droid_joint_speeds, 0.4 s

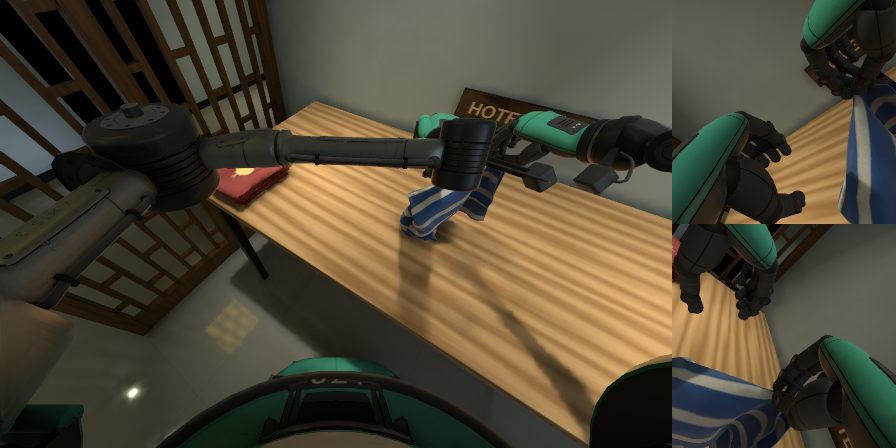R joints 152 103 -145 122 83 -35 -11, 495 -321 1041, 42 9 -90, 76 50 40, 0, tips 16 45 122, 20 59 126, 5 54 123, -13 51 122, -28 53 110. L joints 89 1 -89 97 22 -83 76, 488 -191 1044, 43 -3 -90, -84 34 -42, 42, tips 15 -18 125, 21 -75 125, 4 -76 126, -12 -76 122, -28 -78 109. Torso joints 280. Base. Head 0 48. Camera 116 0 1326, 60 0 -80, 0 -100 0

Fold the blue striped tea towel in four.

[-0.10, 0.00, 0.20, 0.05, -0.02, -0.04, 0.15, 1.00, 0.000, 0.000, 0.000, 0.000, 0.000, 0.000, 0.000, 0.000, 0.000, 0.000, 0.000, 0.000, 0.000, 0.000, 0.000, 0.07, 0.23, 0.07, 0.24, 0.10, 0.03, -0.06, 0.57, 0.000, 0.000, 0.000, 0.000, 0.000, 0.000, 0.000, 0.000, 0.000, 0.000, 0.000, 0.000, 0.000, 0.000, 0.000, -0.001, 0.000, 0.000, 0.000, 0.00, 0.00]
